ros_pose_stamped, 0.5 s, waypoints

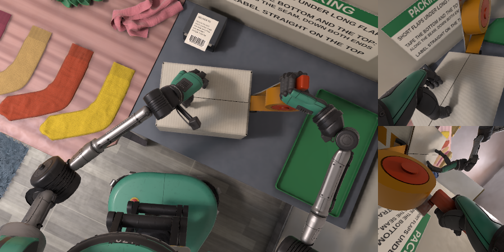R 543 -368 334, 99 11 -11, -12 99 -11, 0, tips 37 72 96, 17 34 94, 6 30 77, -8 26 74, -19 27 80. L 493 -125 150, -4 -11 -99, -84 55 -3, 60, tips 15 -9 124, 21 -84 126, 4 -84 125, -12 -85 122, -27 -83 111. Base. Camera 269 -131 1199, 12 2 -99, 8 -100 -1
right_pose: {position: {x: 0.5427, y: -0.3682, z: 0.3336}, orientation: {x: -0.084, y: 0.739, z: 0.001, w: 0.669}}
right_gripper: {position: 0.0000}
right_thumb: {thumb_x: 0.0369, thumb_y: 0.0717, thumb_z: 0.0960}
right_index: {index_x: 0.0167, index_y: 0.0340, index_z: 0.0939}
right_middle: {middle_x: 0.0055, middle_y: 0.0301, middle_z: 0.0767}
right_ring: {ring_x: -0.0081, ring_y: 0.0261, ring_z: 0.0743}
right_little: {little_x: -0.0187, little_y: 0.0270, little_z: 0.0805}
left_pose: {position: {x: 0.4930, y: -0.1246, z: 0.1497}, orientation: {x: 0.475, y: -0.878, z: 0.038, w: 0.041}}
left_gripper: {position: 0.0600}
left_thumb: {thumb_x: 0.0149, thumb_y: -0.0093, thumb_z: 0.1243}
left_index: {index_x: 0.0210, index_y: -0.0843, index_z: 0.1255}
left_middle: {middle_x: 0.0039, middle_y: -0.0844, middle_z: 0.1254}
left_ring: {ring_x: -0.0120, ring_y: -0.0854, ring_z: 0.1217}
left_little: {little_x: -0.0269, little_y: -0.0833, little_z: 0.1108}
base: {forward: 0.0000, left: 0.0000, turn_left: 0.000}

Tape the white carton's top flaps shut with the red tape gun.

right_pose: {position: {x: 0.5433, y: -0.3509, z: 0.3714}, orientation: {x: -0.095, y: 0.743, z: -0.015, w: 0.663}}
right_thumb: {thumb_x: 0.0321, thumb_y: 0.0843, thumb_z: 0.0839}
right_index: {index_x: 0.0159, index_y: 0.0345, index_z: 0.0932}
right_middle: {middle_x: 0.0054, middle_y: 0.0309, middle_z: 0.0739}
right_ring: {ring_x: -0.0082, ring_y: 0.0259, ring_z: 0.0696}
right_little: {little_x: -0.0171, little_y: 0.0244, little_z: 0.0766}
left_pose: {position: {x: 0.4922, y: -0.1231, z: 0.1415}, orientation: {x: 0.474, y: -0.878, z: 0.036, w: 0.044}}
left_gripper: {position: 0.0623}
left_thumb: {thumb_x: 0.0148, thumb_y: -0.0096, thumb_z: 0.1247}
left_index: {index_x: 0.0209, index_y: -0.0848, index_z: 0.1255}
left_middle: {middle_x: 0.0038, middle_y: -0.0880, middle_z: 0.1271}
left_ring: {ring_x: -0.0120, ring_y: -0.0852, ring_z: 0.1217}
left_little: {little_x: -0.0279, little_y: -0.0869, little_z: 0.1094}
base: {forward: 0.0001, left: 0.0000, turn_left: 0.000}
